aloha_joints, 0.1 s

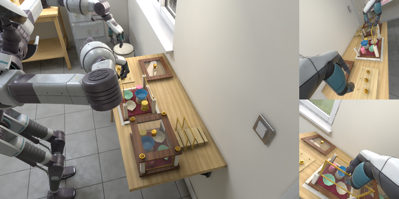R joints 130 33 -104 133 54 -85 102, 581 9 249, 7 -2 -100, 100 4 6, 0, tips 21 47 153, 34 66 155, 9 66 154. L joints 134 82 -110 115 101 -51 -17, 621 381 238, 0 0 -100, -71 71 0, 19, tips 21 -31 153, 23 -86 155, 9 -55 93. Torso joints 460. Base. Camera 479 -1037 1067, 19 69 -70, 97 -25 1
[2.330, 1.438, -1.926, 2.006, 1.769, -0.897, -0.289, 0.16, 0.021, -0.031, 0.153, 0.023, -0.086, 0.155, 0.009, -0.055, 0.093, 2.261, 0.578, -1.821, 2.322, 0.943, -1.484, 1.772, 0.00, 0.021, 0.047, 0.153, 0.034, 0.066, 0.155, 0.009, 0.066, 0.154, 0.460, 0.000, 0.000, 0.000]

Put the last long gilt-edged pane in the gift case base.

[2.330, 1.438, -1.926, 2.006, 1.769, -0.897, -0.289, 0.16, 0.021, -0.031, 0.153, 0.022, -0.085, 0.155, 0.009, -0.054, 0.092, 2.255, 0.580, -1.825, 2.322, 0.935, -1.483, 1.772, 0.00, 0.023, 0.054, 0.151, 0.033, 0.063, 0.153, 0.009, 0.064, 0.153, 0.460, 0.000, 0.000, 0.000]
